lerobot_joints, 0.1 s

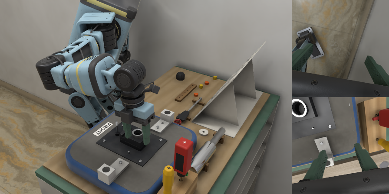R joints 114 112 -78 91 -91 98 -81, 235 -718 1052, 8 -5 -100, 86 -51 9, 58. L joints 21 10 -118 22 -3 -17 92, -24 279 340, -4 9 -100, 50 87 6, 110. Torso joints 447. Base. Camera 313 -1421 1648, -6 84 -54, 100 7 0
{"right_j1.pos": 114.0, "right_j2.pos": 112.2, "right_j3.pos": -78.3, "right_j4.pos": 90.9, "right_j5.pos": -91.4, "right_j6.pos": 98.5, "right_j7.pos": -81.2, "right_grip.pos": 53, "left_j1.pos": 21.0, "left_j2.pos": 10.3, "left_j3.pos": -118.5, "left_j4.pos": 22.4, "left_j5.pos": -3.4, "left_j6.pos": -17.2, "left_j7.pos": 91.8, "left_grip.pos": 100, "t1.pos": 447.3, "forward.pos": 0.0, "left.pos": 0.0, "turn_left.pos": 0.0}

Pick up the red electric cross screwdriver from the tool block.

{"right_j1.pos": 114.3, "right_j2.pos": 104.5, "right_j3.pos": -72.2, "right_j4.pos": 83.3, "right_j5.pos": -94.7, "right_j6.pos": 103.4, "right_j7.pos": -81.8, "right_grip.pos": 53, "left_j1.pos": 20.6, "left_j2.pos": 9.6, "left_j3.pos": -118.5, "left_j4.pos": 20.9, "left_j5.pos": -3.4, "left_j6.pos": -16.4, "left_j7.pos": 91.8, "left_grip.pos": 100, "t1.pos": 448.1, "forward.pos": 0.0, "left.pos": 0.0, "turn_left.pos": 0.0}
